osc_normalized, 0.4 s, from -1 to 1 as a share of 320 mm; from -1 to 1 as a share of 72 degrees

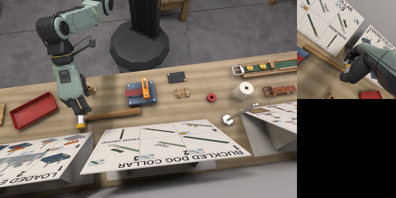R 805 304 99, 12 10 -99, 78 60 16, 48, tips 20 23 149, 31 90 150, 8 90 150, -14 48 79. Base. Camera 866 622 708, -29 -18 -94, -50 87 -1

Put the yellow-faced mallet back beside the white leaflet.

[-0.123, -0.046, 0.107, 0.041, -0.108, 0.004, 0.01, 0.000, -0.009, 0.000, -0.001, 0.008, 0.000, 0.000, 0.008, -0.001, 0.000, 0.000, 0.000, 0.000, 0.000, 0.000]
